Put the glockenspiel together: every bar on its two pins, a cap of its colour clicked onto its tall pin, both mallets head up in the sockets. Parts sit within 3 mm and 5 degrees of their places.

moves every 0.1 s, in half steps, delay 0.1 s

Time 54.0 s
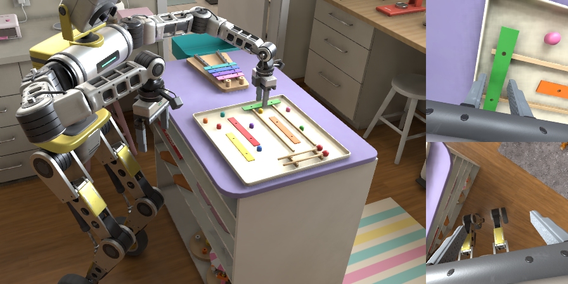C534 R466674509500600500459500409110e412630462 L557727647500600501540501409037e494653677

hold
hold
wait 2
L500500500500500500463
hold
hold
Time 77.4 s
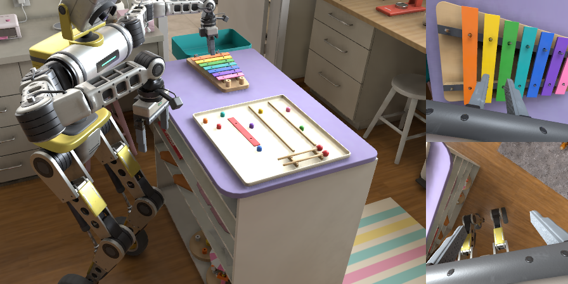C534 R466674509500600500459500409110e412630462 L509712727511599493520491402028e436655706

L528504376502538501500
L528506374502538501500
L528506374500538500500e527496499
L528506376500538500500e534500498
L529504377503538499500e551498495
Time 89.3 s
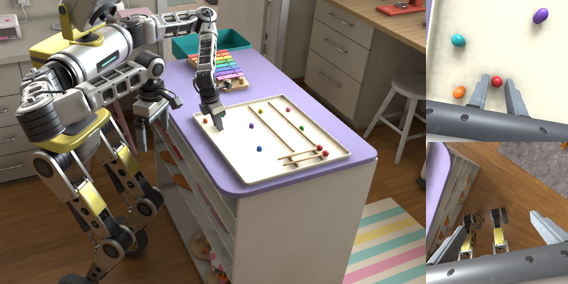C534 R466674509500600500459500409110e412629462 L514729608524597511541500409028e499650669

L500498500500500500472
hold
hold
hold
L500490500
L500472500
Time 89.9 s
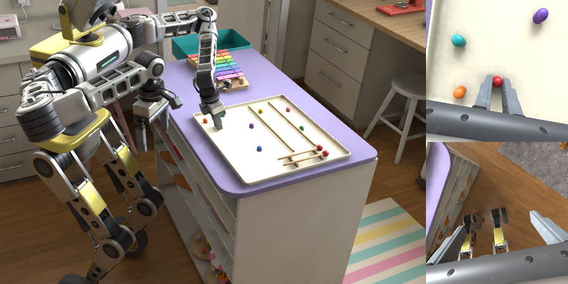C534 R466674509500600500459500409110e412629462 L514729608524597511541500409017e499650669

L500452504
L499436515
L501440545500498500500e464474549
L502462585500496500500
L500482613500494500500
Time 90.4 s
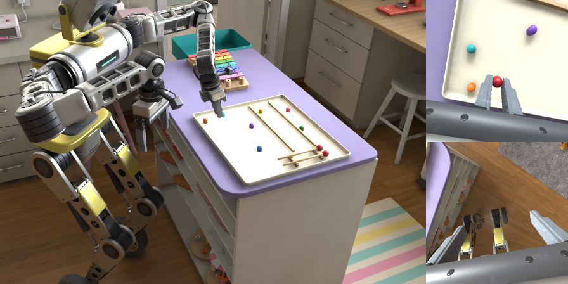C534 R466675509500600500459500409110e412630462 L514715615524596511542500409017e490645682

L499492623502494501500
L501494624502494501500
L503496625500494500500
L501496624501494498500
L500496626503494499500e389524534
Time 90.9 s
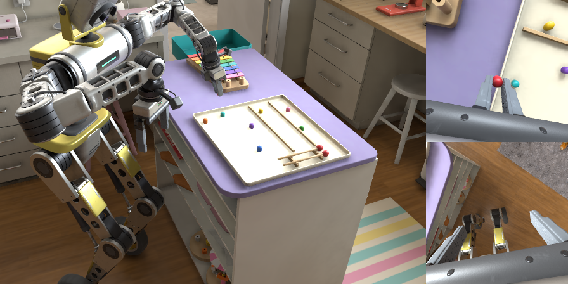C534 R466674509500600500459500409110e412630462 L514713649523597511547499412017e457651703

L500496626502494501500e402524520
L501496624502494501500e414518513
L501494624500494500500e429516504
L501494624500494500500e442512501
L501496624503494499500e456508499
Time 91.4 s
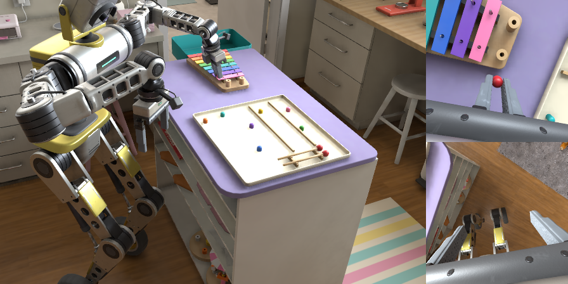C534 R466674509500600500459500409110e412629462 L515711684522597513552499415017e435657706

L501496624503494499500e470504499
L503494625500494500500e485502499
L501494624500494500500e500502500
L501494624503494499500e504500500
L501494624503494499500e515498501
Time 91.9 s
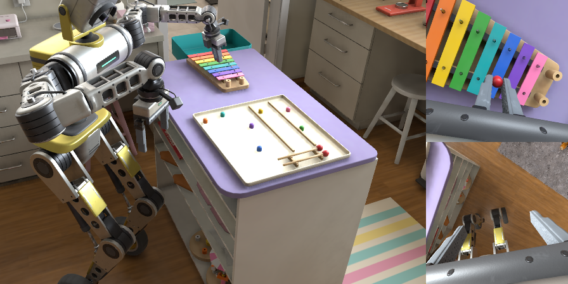C534 R466674509500600500459500409110e412630462 L515710716521597514556499417017e431657706

L504496623e530494501
L504496623502496501500e547496500
L503496616502494501500
L503504605503494499500
L504514577503496499500
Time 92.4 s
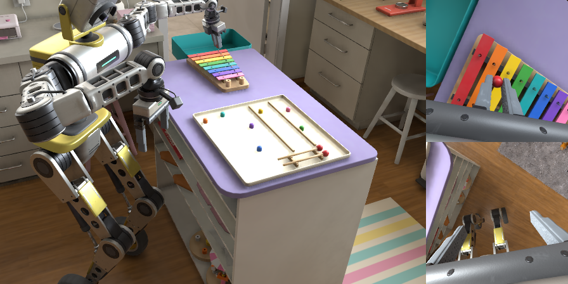C534 R466674509500600500459500409110e412629462 L515709753521597515561499421017e445655705

L504526539
L503524512
hold
hold
hold
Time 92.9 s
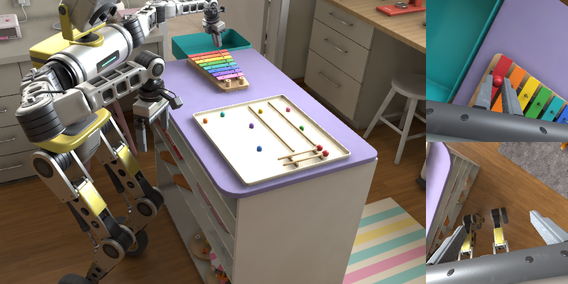C534 R466674509500600500459500409110e412629462 L516713761521596517562500422017e450655705

hold
L503514499
L503524499
L503522499
L500518500
L500516500
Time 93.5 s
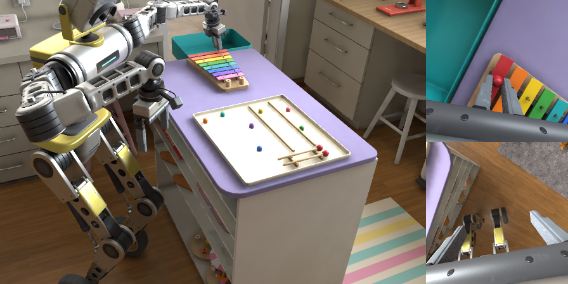C534 R466674509500600500459500409110e412629462 L516718760521596516562500422017e451656704

L502514501
hold
L500506500
hold
hold
L500506500499500502510
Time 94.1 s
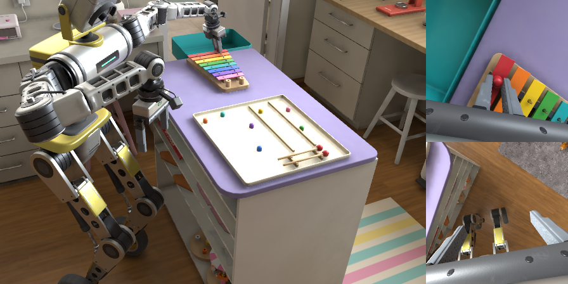C534 R466674509500600500459500409110e412629462 L516720760521596517562500422017e451656704

L500506500499500502506
hold
hold
L500488500
L500472500
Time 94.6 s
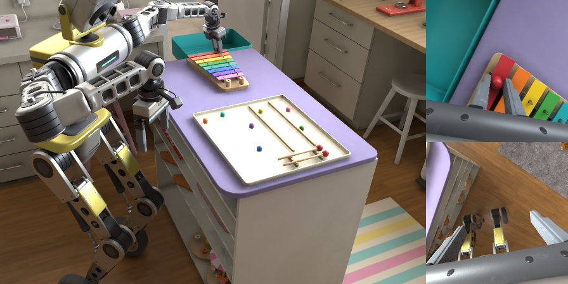C534 R466674509500600500459500409110e412629462 L516719760520597516562500422023e452656704

L497464483e473502505
L496464452498500499500
L492474423497500501500
L488490399e436508505
L488500384499500502500e437506501
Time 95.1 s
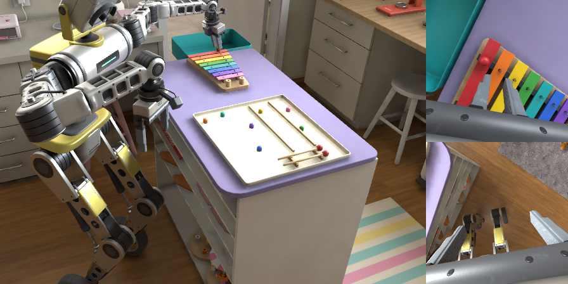C534 R466674509500600500459500409110e412629462 L515712748520597516562500422023e442656706

L489506378e453504500
L488506375496500503500e463504498
L489506373e478500499
L487508372496500503500e489498499
L487508372496500503500
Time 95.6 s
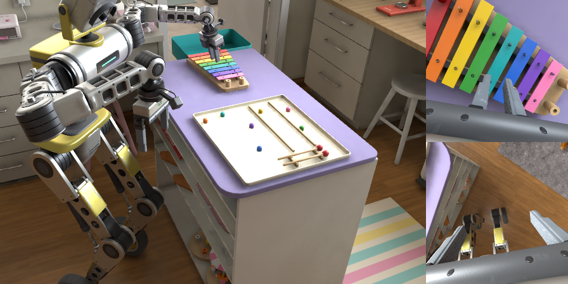C534 R466674509500600500459500409110e412629462 L511713711519597515562500422023e429657706

L486506374496500503500e511500501
L486506374496500503500e524502500
L489506373496500503500e539500501
L489506373496500503500e555496500
L488506375496500503500
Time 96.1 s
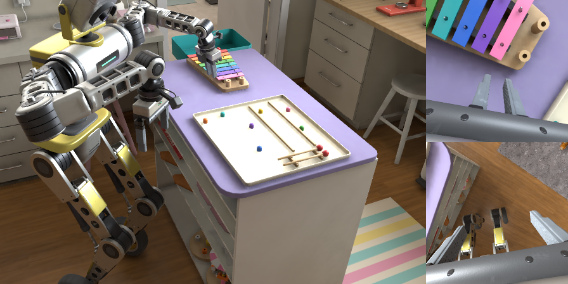C534 R466674509500600500459500409110e412629462 L507714676517598514562500422023e437656706

L488504375
L487504377498500504500
L490504376
L488506375496498503500
L487504377
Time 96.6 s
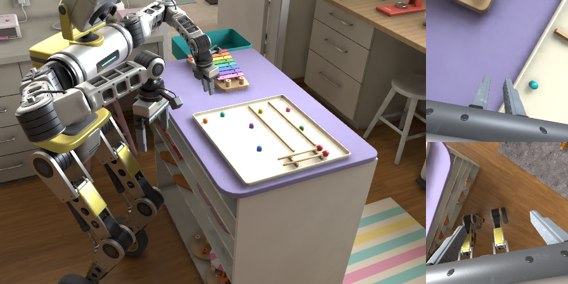C534 R466674509500600500459500409110e412629462 L504715641515598513562501422023e466650699

L488506384
L490514396497500501500e605480417
L493524421496500503500e576484432
L497530459e540498461
L500528487
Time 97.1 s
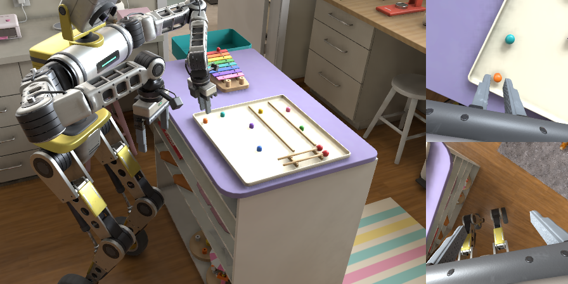C534 R466674509500600500459500409110e412629462 L501720618513598512563501422023e491646681

hold
hold
hold
L500500500
L500506500500500500506
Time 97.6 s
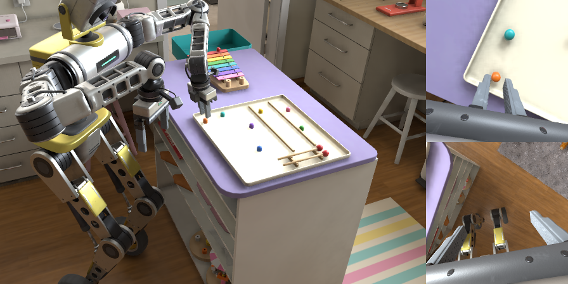C534 R466674509500600500459500409110e412629462 L501722617513598511563500422023e491646680

L499520502
L499532502
L500532500
L498524499
L500512500
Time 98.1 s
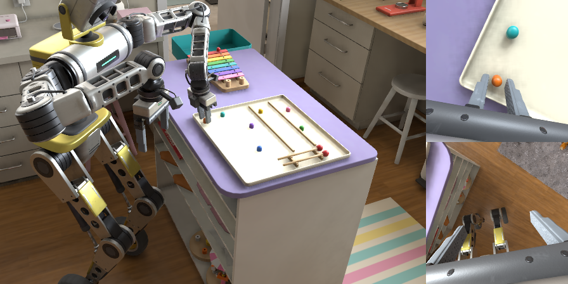C534 R466674509500600500459500409110e412629462 L501729618513598511563500422029e492649679

hold
hold
hold
L500498500501500498471
hold
hold
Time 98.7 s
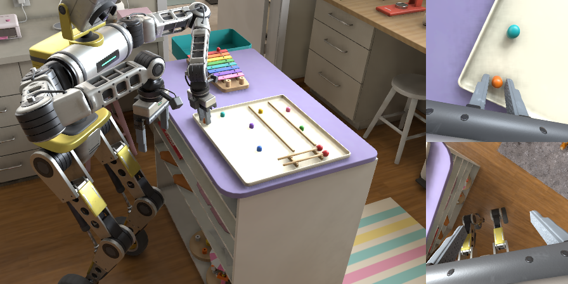C534 R466674509500600500459500409110e412629462 L501729618514598511563500422017e492649679

hold
L500492500
L500474500
L501456503
L501438512
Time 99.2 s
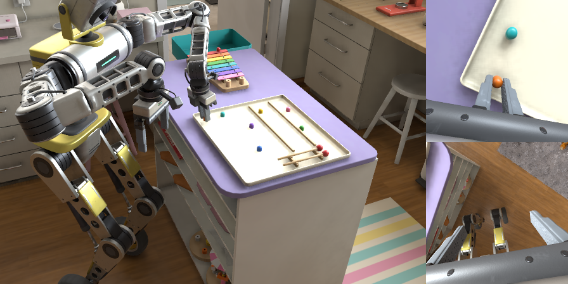C534 R466674509500600500459500409110e412629462 L501723618514598511563500422017e491648680

L503438537499502502500
L508458577499504502500
L513480608500506500500
L514490620500508500500
L516494620501508498500e370536556
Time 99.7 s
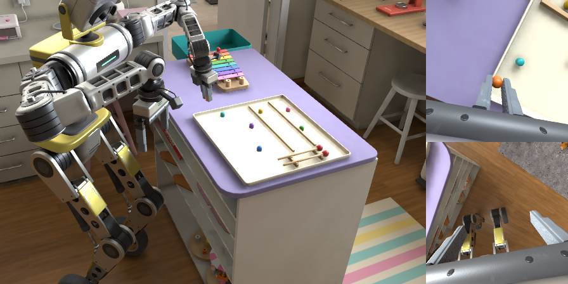C534 R466674509500600500459500409110e412629462 L503713636514599510560500420017e474648695

L515496622503508499500
L515496622502508501500
L514496624502506501500
L515494622502506501500e426516507
L515494622503508499500e442518501
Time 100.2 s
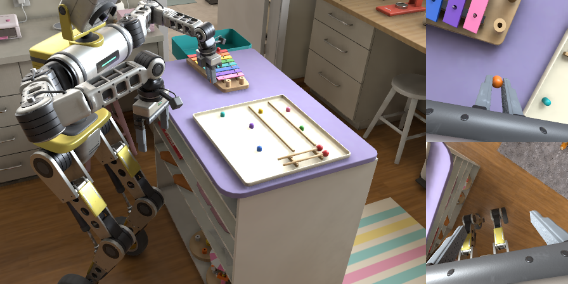C534 R466674509500600500459500409110e412629462 L508712674514599509554500416017e439656706

L516494620501508498500e456512499
L516494620500508500500e474506499
L516494620502508501500e489502499
L515496622503508499500e500500500
L516494620503508499500e511498501
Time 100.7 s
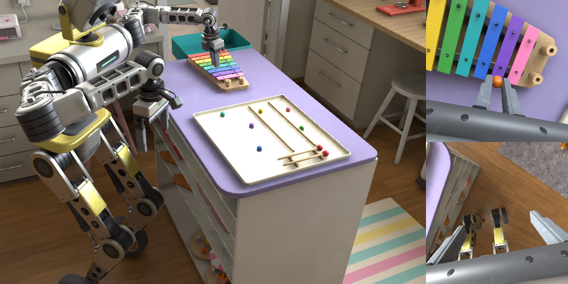C534 R466674509500600500459500409110e412629462 L513710708515599508548500412017e432658706

L518494621502508501500e526494501
L518494621500508500500e539494501
L518494621503508499500
L517496614503508499500
L517502601503508499500
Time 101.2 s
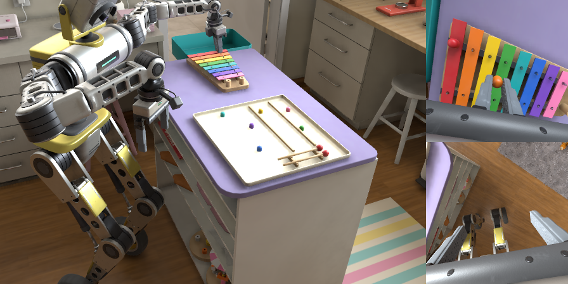C534 R466674509500600500459500409110e412629462 L517709741516599506541499409017e443656706

L514512578
L509522542
L507524514502502501500
L504514502
L503504499
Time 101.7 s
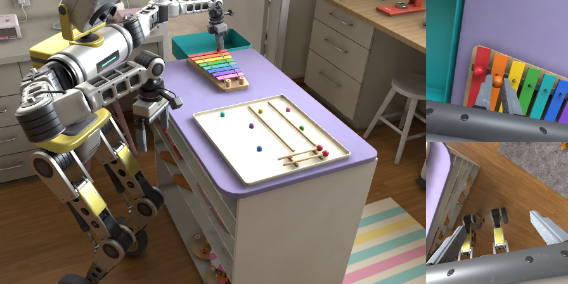C534 R466674509500600500459500409110e412629462 L518714752516599507539500408017e453654704

hold
hold
L503510499
L503522499
L501522498
L500518500
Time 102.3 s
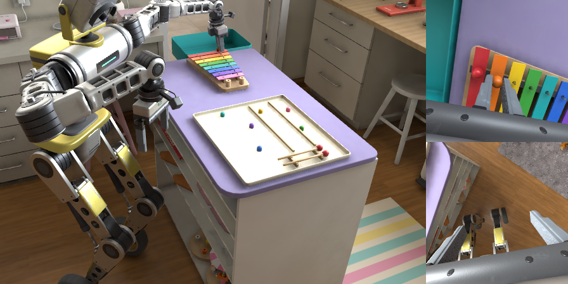C534 R466674509500600500459500409110e412629462 L519717752516599507539500408017e454654704

L500516500
L500514500
hold
hold
hold
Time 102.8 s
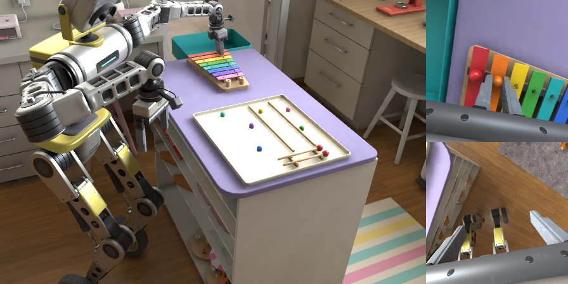C534 R466674509500600500459500409110e412629462 L519719752516598507539500408017e454654704

L500504500500500500510
L500504500500500500506
hold
hold
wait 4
L500490500
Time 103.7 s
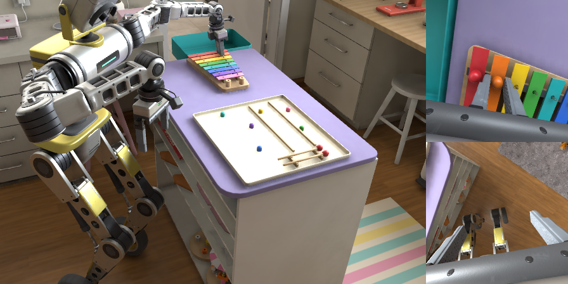C534 R466674509500600500459500409110e412630462 L519720752516598507539500408023e454654704

L500472500e495504502
L507462481
L515464450499500502500
L526476417
L535492393499498502500
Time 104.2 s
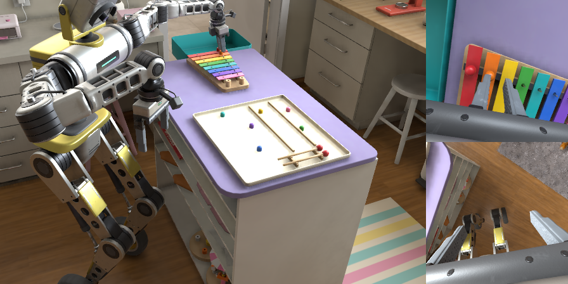C534 R466674509500600500459500409110e412630462 L521712744515599507539500408023e450654705

L538504381498498504500e498504499
L540506377
L542504378
L540506377496500503500
L540506377
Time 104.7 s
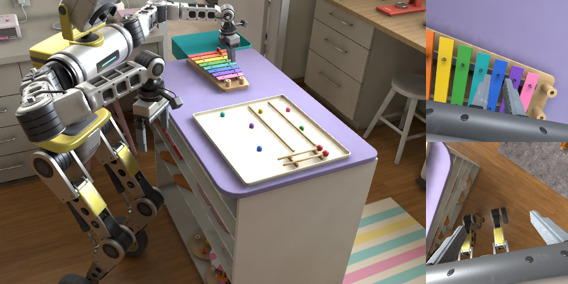C534 R466674509500600500459500409110e412629462 L531713715514599507540501408023e451654704

L540504377498500504500
L539504379
L540504377497500501500
L539504379496498503500
L539504379
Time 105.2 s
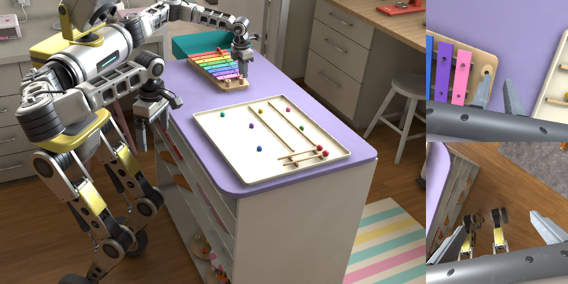C534 R466674509500600500459500409110e412629462 L543714677511599505540500408023e471648697

L539504379499500502500e578482446
L540504377499500502500e578482437
L537508385497500501500e574484433
L533514398497500501500
L524522425
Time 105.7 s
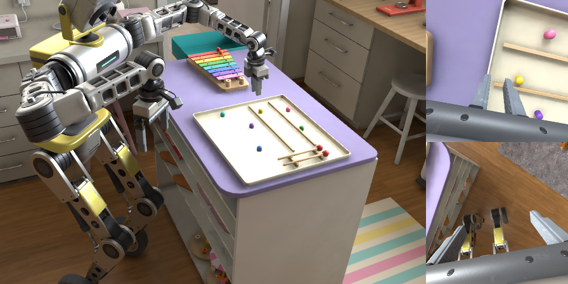C534 R466674509500600500459500409110e412629462 L553716644509600504540500409023e492644680

L513532462499500502500
L505528489
hold
hold
hold
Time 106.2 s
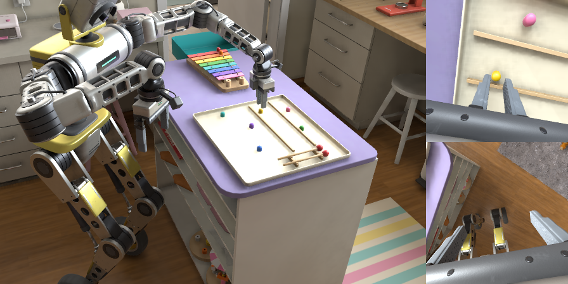C534 R466674509500600500459500409110e412629462 L555722636508600504541500409023e495646675

hold
L500516500500500500506
L498530499
L497534501
L500530500499500497500
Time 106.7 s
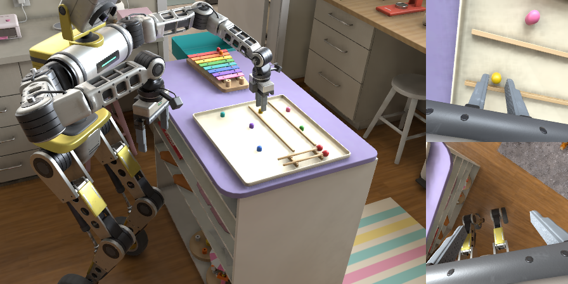C534 R466674509500600500459500409110e412629462 L555727636508600504541500409029e496648674

L500518500
hold
hold
L500500500500500500471
hold
hold
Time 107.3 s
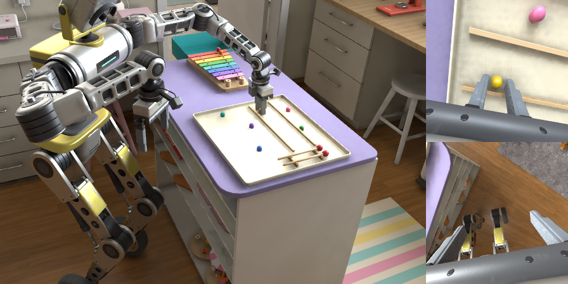C534 R466674509500600500459500409110e412629462 L555729636509600503540500409017e496648674

hold
L500496500
L500480500
L499460502
L495442511
L490434526
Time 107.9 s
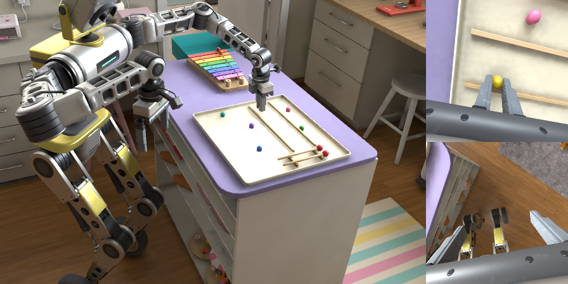C534 R466674509500600500459500409110e412629462 L555723637509600503540500409017e494646677

L480450561
L470472596
L463488615
L461492621
L461494621
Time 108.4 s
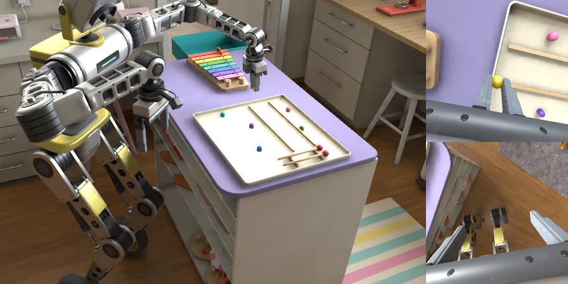C534 R466674509500600500459500409110e412630462 L548713660509600503540499409017e478647693

L463494620
L463494620502502501500
L462494619
L462494619500500500500e444518520
L462492619e450520516
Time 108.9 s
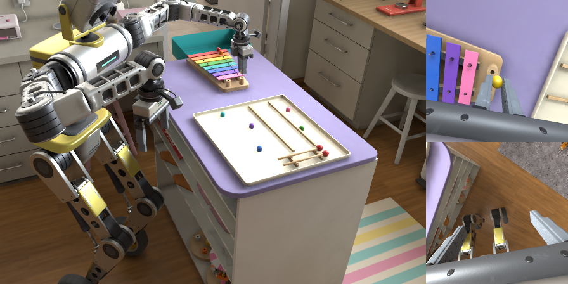C534 R466674509500600500459500409110e412630462 L537711693509600503540500408017e460651702

L462494619e459514512
L461494621e470508508
L462494619e480508504
L464494618
L467500608
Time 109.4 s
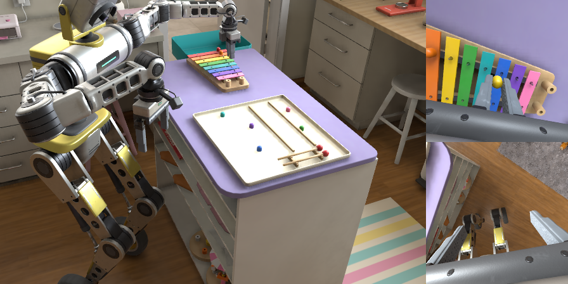C534 R466674509500600500459500409110e412630462 L527709727509600503540499408017e453654704

L471506590
L483518556503502499500
L495528524
L501520507
hold
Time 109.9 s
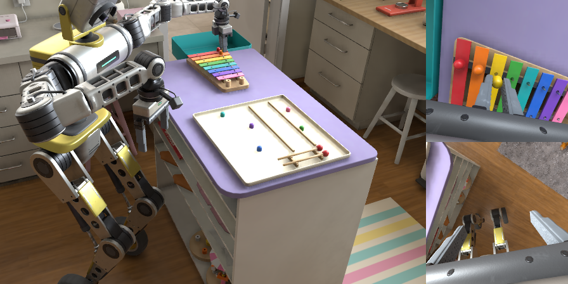C534 R466674509500600500459500409110e412630462 L521713744509600503539500408017e456653703

hold
L499512497
L499522497
L499522497499500502500
L501518498
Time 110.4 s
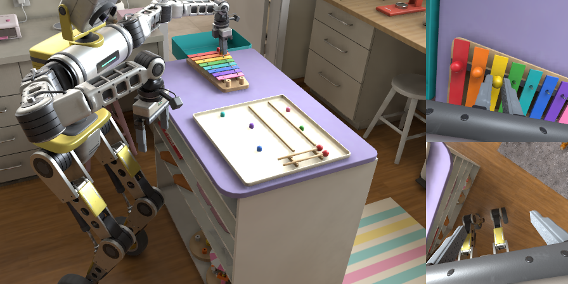C534 R466674509500600500459500409110e412630462 L521717743509600503539500408017e456653703

L500516500
L500514500
hold
hold
hold
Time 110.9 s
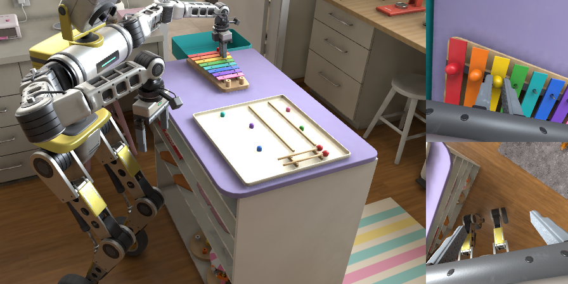C534 R466674509500600500459500409110e412630462 L521719743509600503539500408017e457653703

L500504500500500500510
L500504500500500500506
hold
hold
L500490500
